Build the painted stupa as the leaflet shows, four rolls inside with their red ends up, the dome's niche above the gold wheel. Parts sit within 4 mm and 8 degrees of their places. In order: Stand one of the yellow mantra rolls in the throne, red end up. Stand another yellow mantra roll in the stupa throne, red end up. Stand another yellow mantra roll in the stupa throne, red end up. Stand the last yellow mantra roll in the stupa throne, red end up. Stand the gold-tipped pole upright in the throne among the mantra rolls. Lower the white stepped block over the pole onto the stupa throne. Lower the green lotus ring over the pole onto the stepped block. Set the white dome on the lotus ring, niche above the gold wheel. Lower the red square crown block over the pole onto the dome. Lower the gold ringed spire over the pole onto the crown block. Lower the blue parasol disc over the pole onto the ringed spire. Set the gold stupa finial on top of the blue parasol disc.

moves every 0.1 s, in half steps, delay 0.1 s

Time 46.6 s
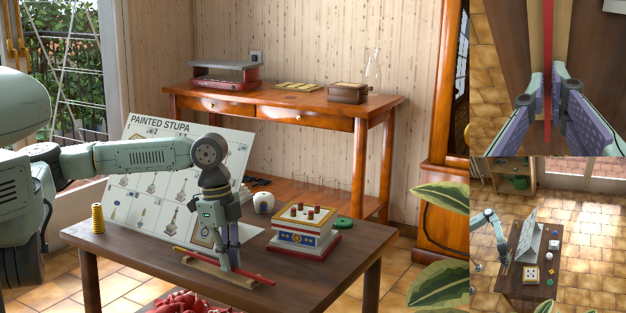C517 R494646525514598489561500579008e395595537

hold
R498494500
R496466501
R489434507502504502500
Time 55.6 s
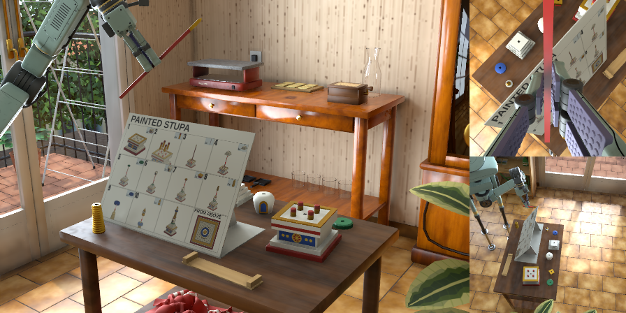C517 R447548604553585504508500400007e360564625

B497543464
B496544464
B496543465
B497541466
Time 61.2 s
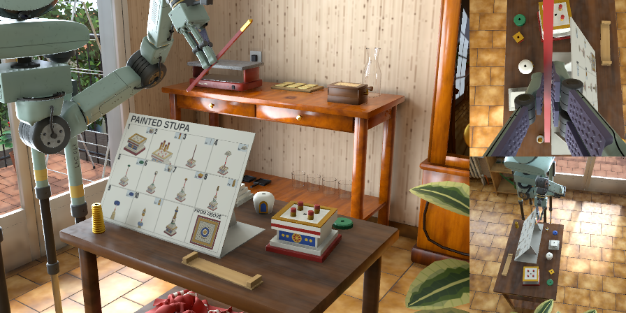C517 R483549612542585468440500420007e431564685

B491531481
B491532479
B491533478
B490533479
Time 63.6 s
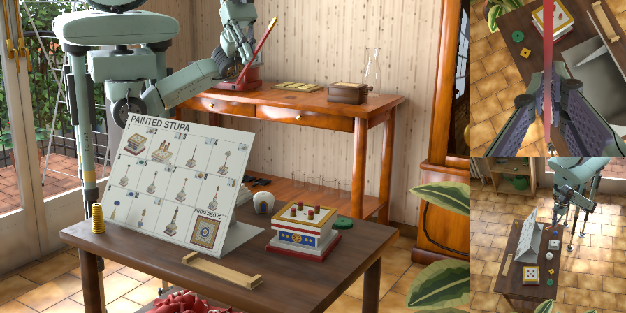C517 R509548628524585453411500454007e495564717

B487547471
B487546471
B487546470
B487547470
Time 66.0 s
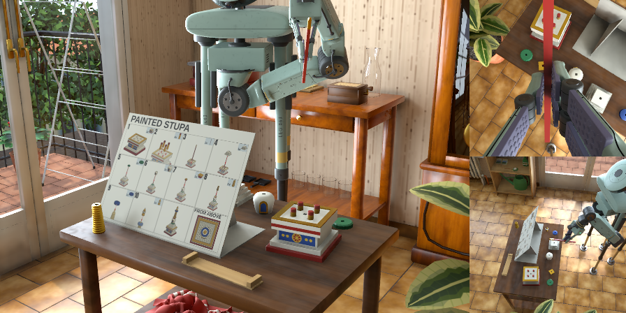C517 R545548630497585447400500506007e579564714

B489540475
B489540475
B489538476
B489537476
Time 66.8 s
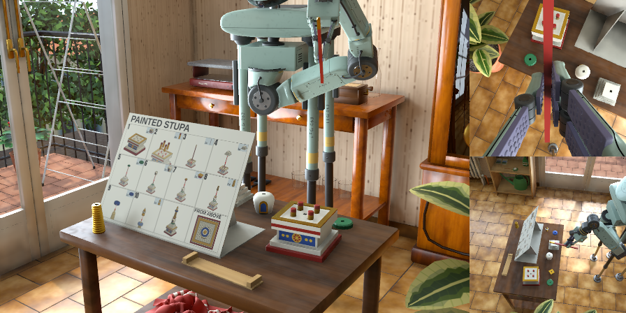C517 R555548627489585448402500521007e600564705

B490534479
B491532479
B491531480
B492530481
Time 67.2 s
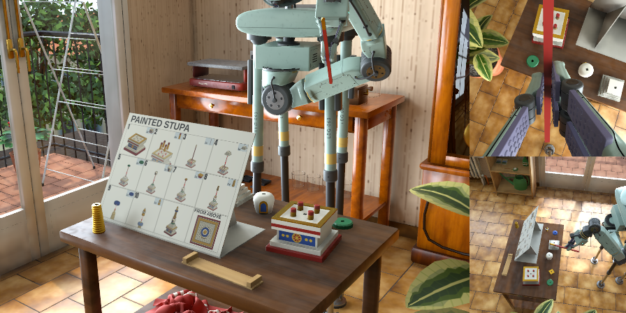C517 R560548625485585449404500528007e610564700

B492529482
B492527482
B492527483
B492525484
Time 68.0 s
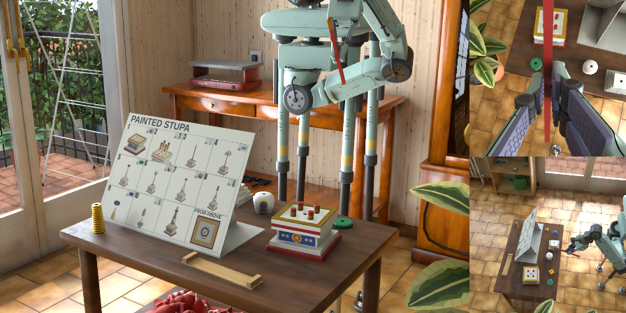C517 R566548622480585451407500538007e623564691

B494519488
B494518489
B495516489
B496515490
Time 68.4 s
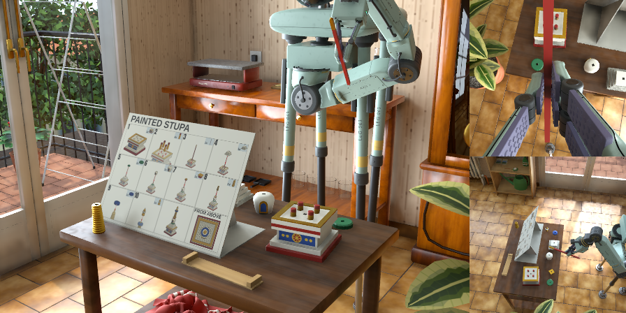C517 R568548621478585452409500541007e628564687

B496514491
B496513492
B497511493
B497510494
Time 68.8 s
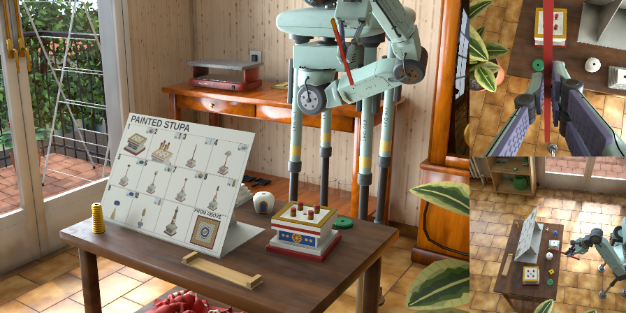C517 R570548620477585452410500544007e632564684

B497509494
B498508495
B498506496
B499504497
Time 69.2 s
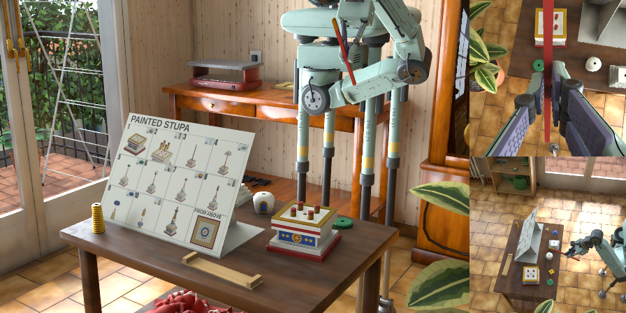C517 R571548619476585453411500545007e634564683

B499503498
hold
hold
hold
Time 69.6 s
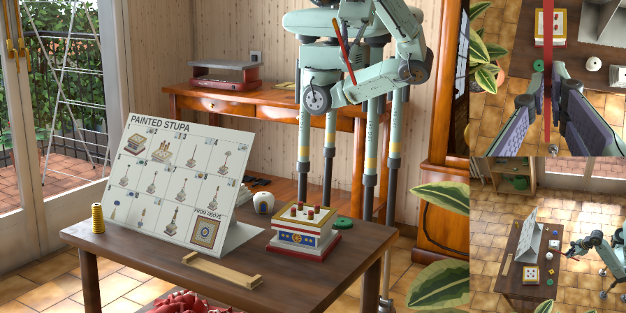C517 R571548619476585453411500546007e635564682

hold
hold
R487516478491500505500e513504512
R474534456483500510500e521520511
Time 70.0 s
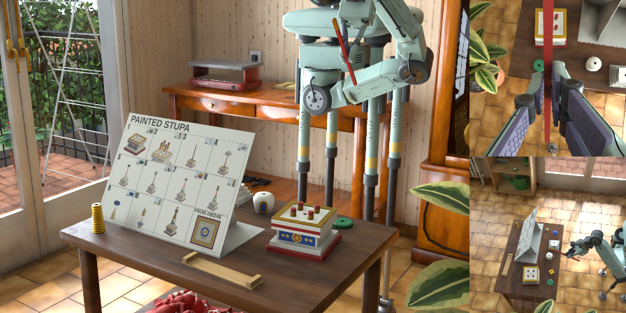C517 R571548619476585453411500546007e635564682

R466548439476500513500
R459556430472502514500
R456560425472502516500
R456558425470502516500
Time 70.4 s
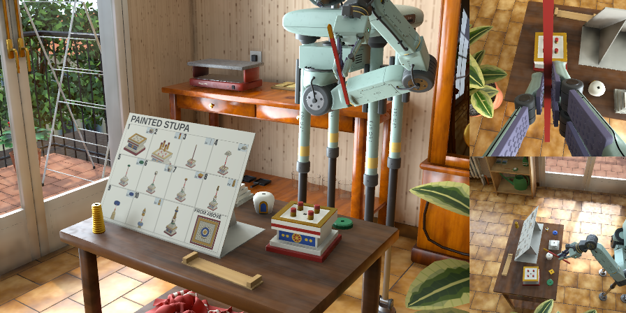C517 R564558606470574440411501546007e638572682

R457556428470500516500
R455558427470500516500
R455560427470502516500
R455558427470502516500
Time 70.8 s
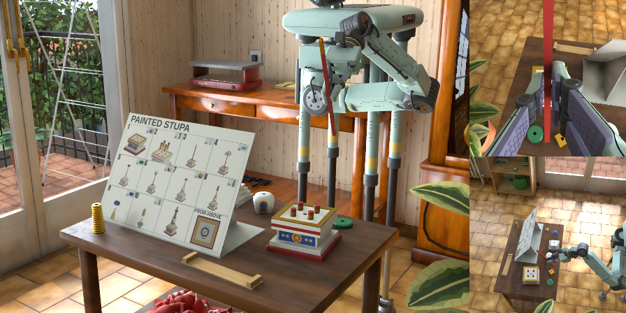C517 R555570590462556426411500546007e639589677

R455558427470500516500
R455558427472500516500
R455560427470500516500
R460560434472500516500
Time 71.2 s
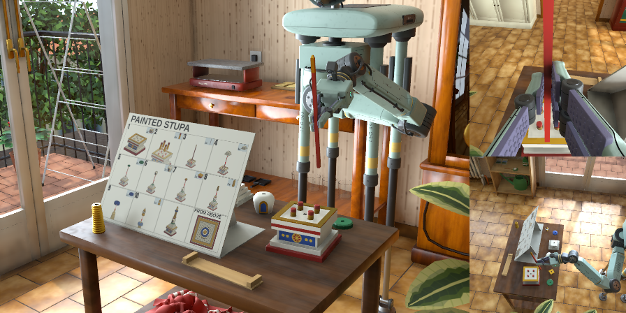C517 R546583574457534417411500546007e635607672

R472562454480500511500e460600495
R485556476489500507500e471578502
R493534491e487544506
R498512498498500500500
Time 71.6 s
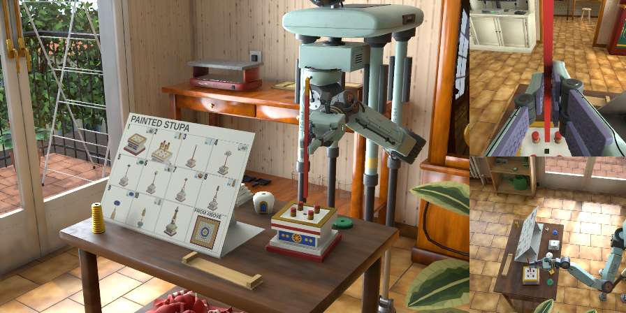C517 R540595564454518413411500547007e627626671

hold
R500500500
hold
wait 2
R500500502
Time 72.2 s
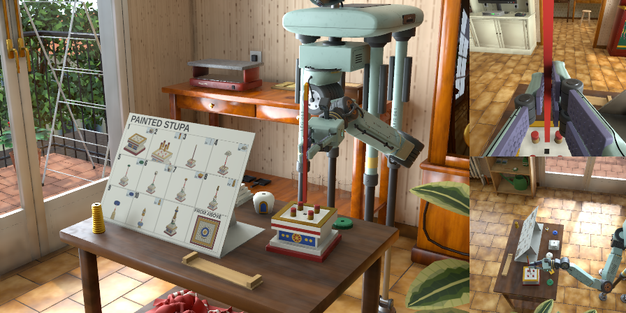C517 R539596563454517413411500547007e627628671

hold
hold
hold
R501514504
R503526506
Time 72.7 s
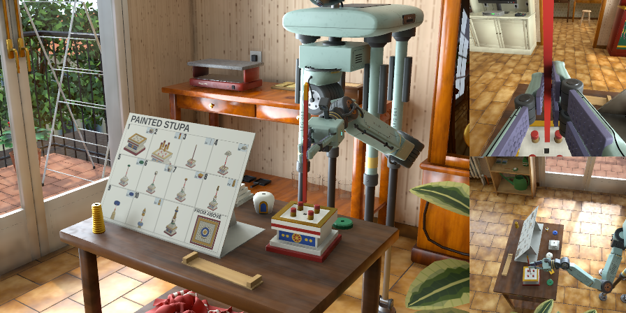C517 R539597564454517413411500547007e627629672

R501528504
R500522500
R500516498
R500512498
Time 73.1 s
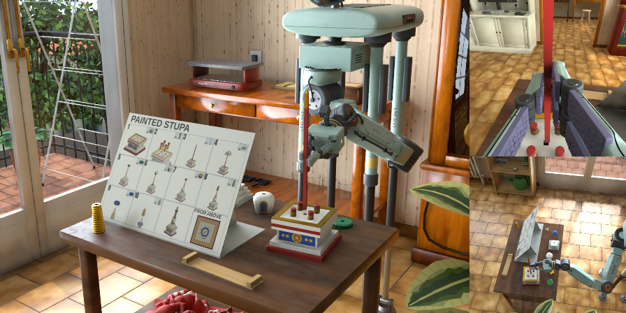C517 R540602565454517413411500547007e627632673

R498508498
R498506498
R500508500
R502508500
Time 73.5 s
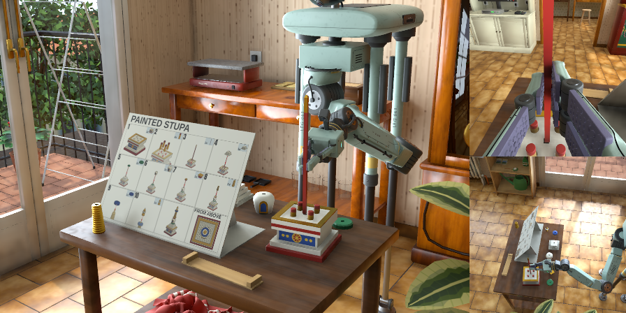C517 R540604564454518413411500546007e626633673

R500506502
hold
hold
R500500500
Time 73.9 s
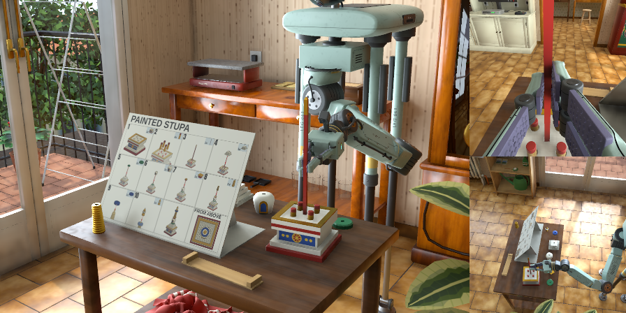C517 R540605564454517413411501546007e626634674

R500504500
R500516500
R500532500
R500544500e500526514
R500548500e500526514
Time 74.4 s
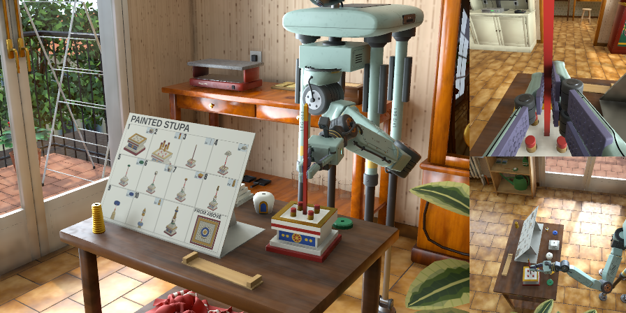C517 R540610564454517413411501546007e626637675

R500538500
R500526500
hold
R500504500
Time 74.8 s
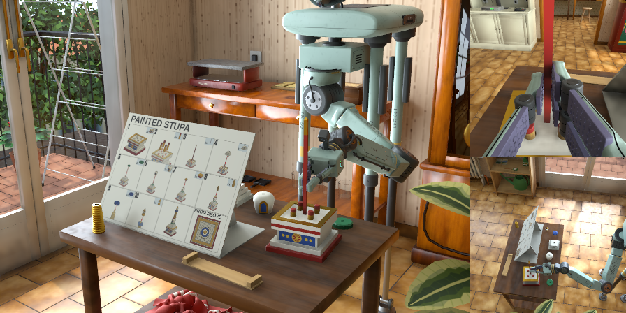C517 R540617564454517413411500546007e626641677

hold
hold
R500500500500500500540
R500500502500500500540
R500500502500500500540
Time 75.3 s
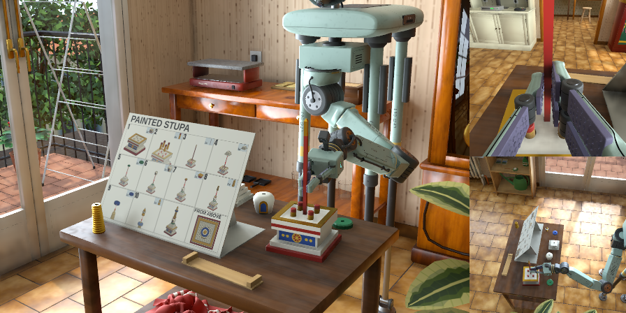C517 R540617564454518413411501547008e626642678

R500498500500500500540
R500498500500500500540
R500500500500500500540
R500500500500500500540
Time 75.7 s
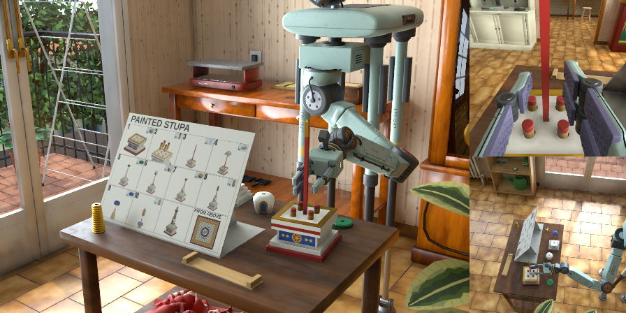C517 R540617564454518413411501547039e626642678

R500500500500500500536
hold
hold
hold
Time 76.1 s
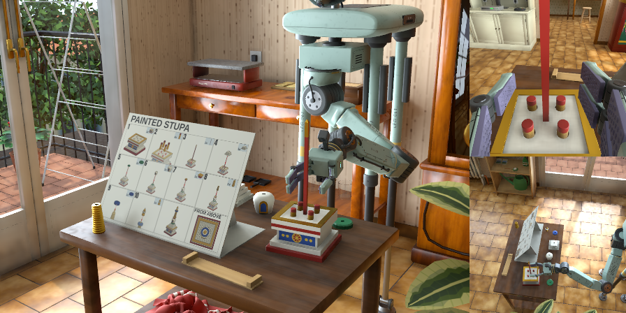C517 R540617564454518413411501547075e626642678

hold
hold
R502500500
hold
R501498504
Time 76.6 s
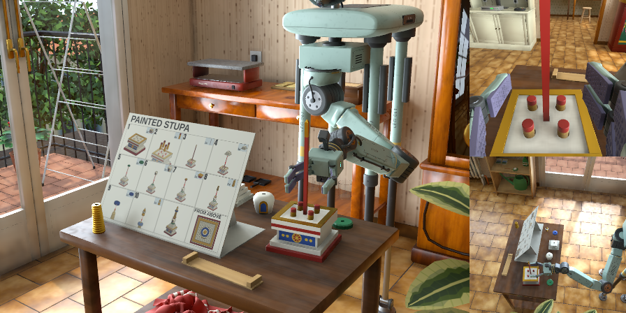C517 R540617565454518413411501546079e626642678

R510494517
R523486539
R528462546506500497500
R530432534517502490500e548410490
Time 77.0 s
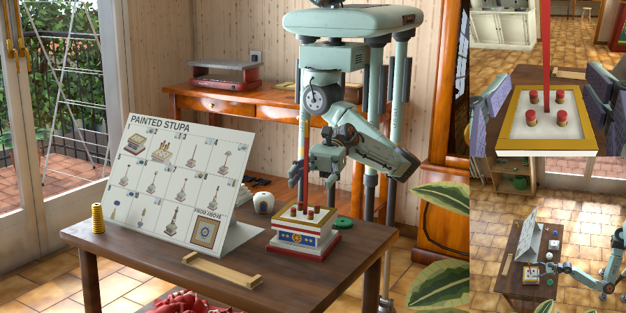C517 R543615570454518413411500546079e628643681

R517416520528504486500
R500418514533504482500
R469440522533504482500
R436480538528504484500
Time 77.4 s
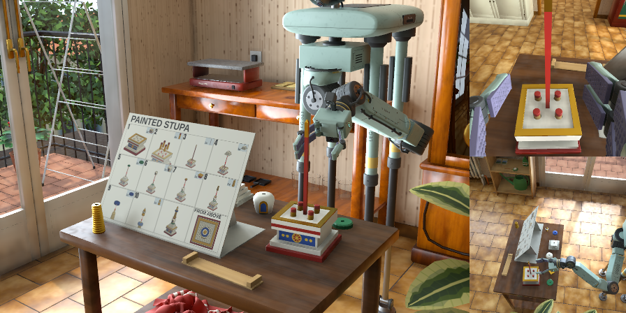C517 R545598575456540420412500548079e635619675

R422512554522504487500
R424530567515504490500
R433540578511502493500
R438544583509500495500e483494488
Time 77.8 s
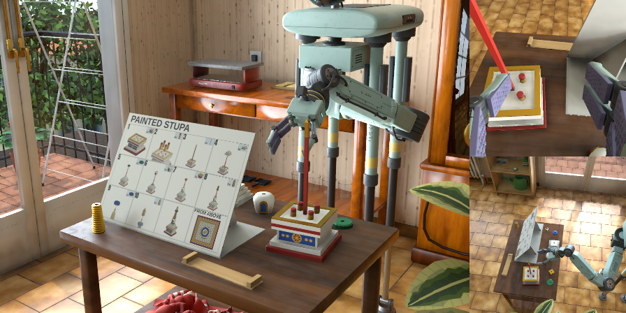C517 R529601588458555428414500551079e629607667

R442546583506502497500
R446546584506502497500
R448546584506502497500
R446548588
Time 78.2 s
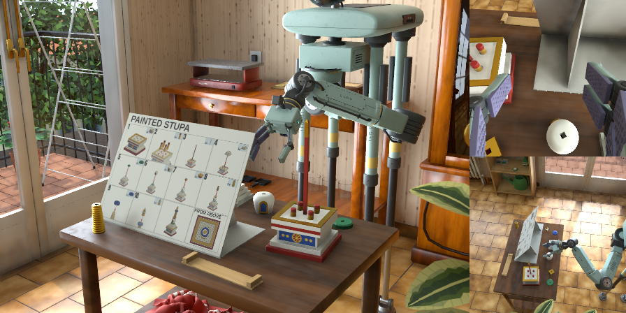C517 R516611606459560431414500551079e625607665

R448548586504500499500
R450548588504502499500
R450546586504502497500
R450546586
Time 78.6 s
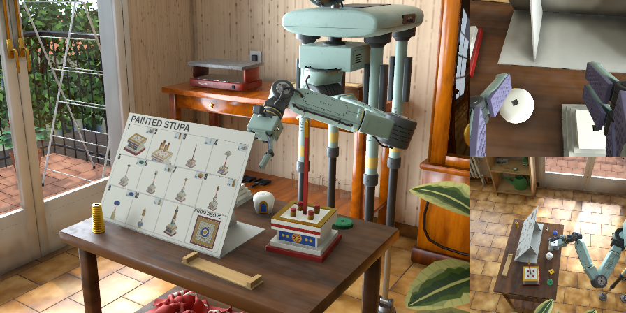C517 R505621625459562433415500552079e618610660

R453544580504500499500
R461538567504500499500
R474526545
hold
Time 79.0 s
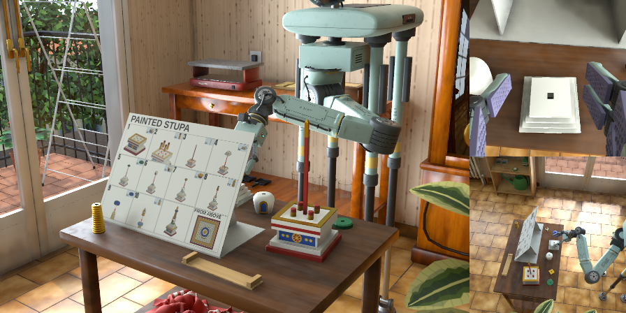C517 R496630641460564434415500552079e605612655

R499502504
hold
hold
R499526494
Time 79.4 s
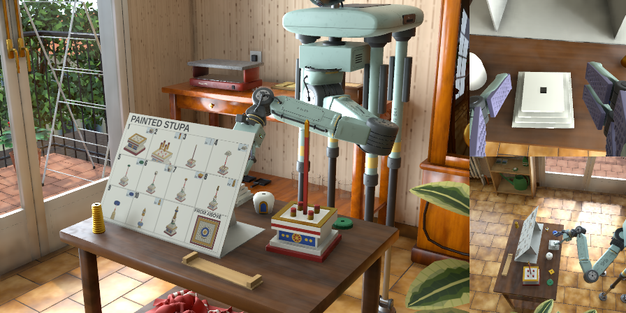C517 R495631642460564435415500552079e603613654

R498548488500502500500
R497548490
R501536494e505510507
R500518500
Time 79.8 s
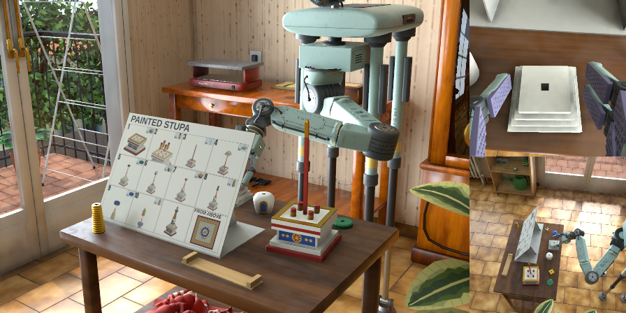C517 R495639640459564435415500553079e605617655

R500504500
hold
hold
R500500500500500498460
R500500500500500498460
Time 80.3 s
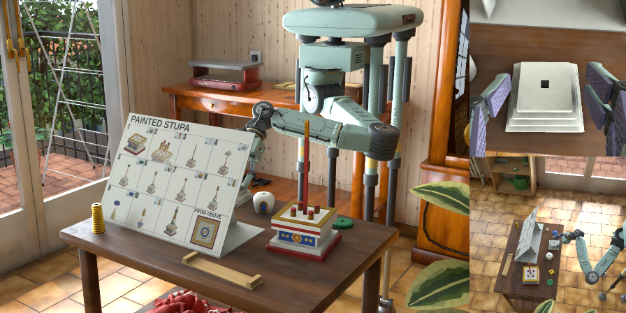C517 R495641640459564435415500553079e605617656

R500500500500500500460
R500500500500500500460
R500500500500500500460
R500500500500500500490
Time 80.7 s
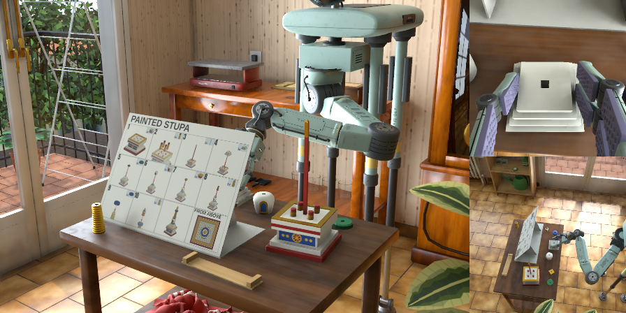C517 R495641640460564435415500553062e605617655

R500500500500500500490
R500500500500500500490
R502482498
R505450495
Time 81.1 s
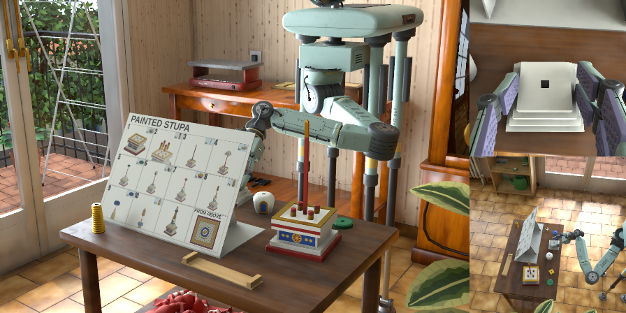C517 R495641640460565435415500553061e605617655

R515424482
R531414462
R546416444500498502500
R551420434
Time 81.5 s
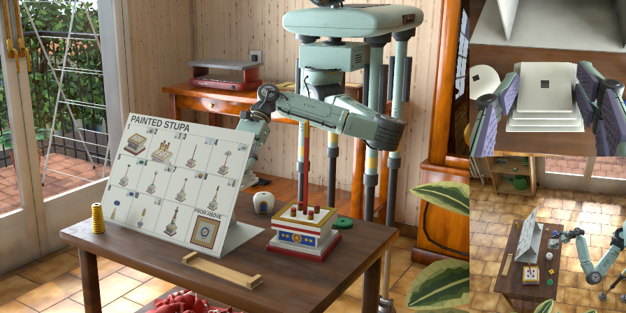C517 R500624634460565435415500553061e608610656

R551426434498498500500
R555426433498496500500
R555426435
R553426434
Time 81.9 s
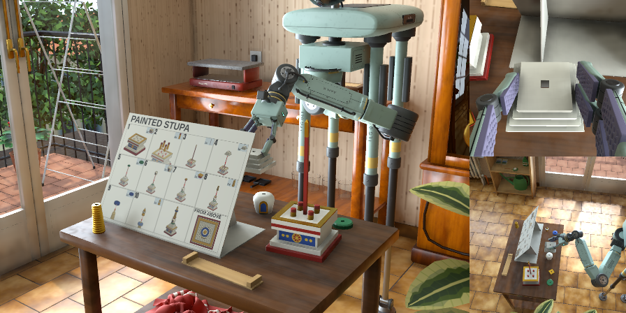C517 R512608620461565435414500551061e618604660

R553424432498496500500
R555424433
R555424433
R553426432500498502500
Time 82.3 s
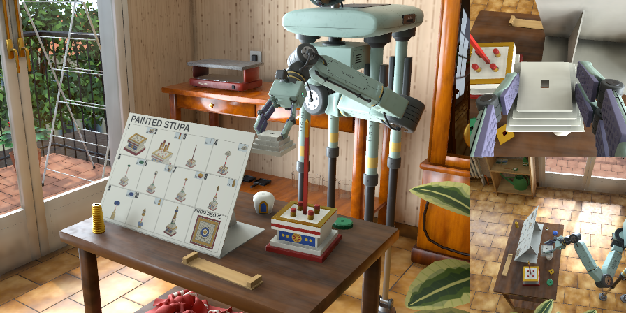C517 R524592605462565434413500550061e623598663

R553428434498496500500
R553428434498496500500
R553426436
R553426434
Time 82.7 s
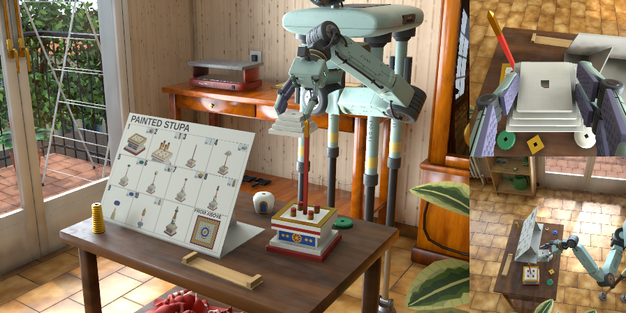C517 R535576591463565434413499549061e624590664

R551430438498496500500
R541442449
R527462467
R512482485
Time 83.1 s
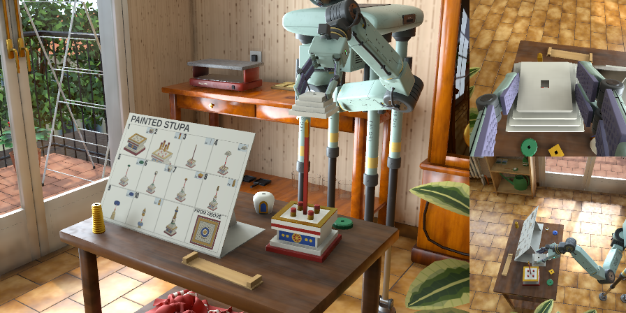C517 R546562579464565433412500547061e621582664

hold
R500500502
hold
hold
